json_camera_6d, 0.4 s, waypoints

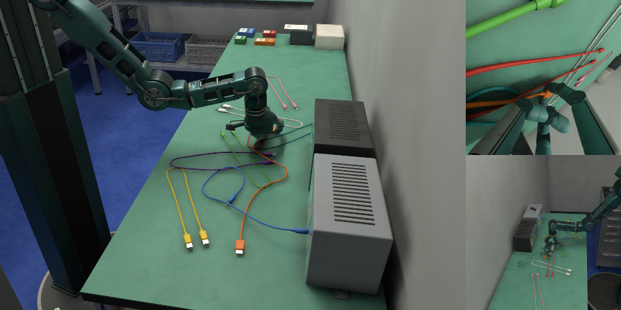R 121 -75 1237, 38 23 90, 35 -93 9, 27, tips 0 30 106, 16 9 157, -15 9 156. Base. Camera 1488, -1 -83 -56
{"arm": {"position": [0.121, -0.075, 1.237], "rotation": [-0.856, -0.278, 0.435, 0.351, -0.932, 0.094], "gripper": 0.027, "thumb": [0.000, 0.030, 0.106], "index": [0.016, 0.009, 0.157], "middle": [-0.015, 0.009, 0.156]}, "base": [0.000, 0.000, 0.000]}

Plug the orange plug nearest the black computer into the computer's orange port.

{"arm": {"position": [0.109, -0.065, 1.219], "rotation": [-0.857, -0.279, 0.434, 0.351, -0.932, 0.093], "gripper": 0.013, "thumb": [0.000, 0.029, 0.106], "index": [0.001, 0.000, 0.150], "middle": [0.000, 0.000, 0.149]}, "base": [0.000, 0.000, 0.000]}
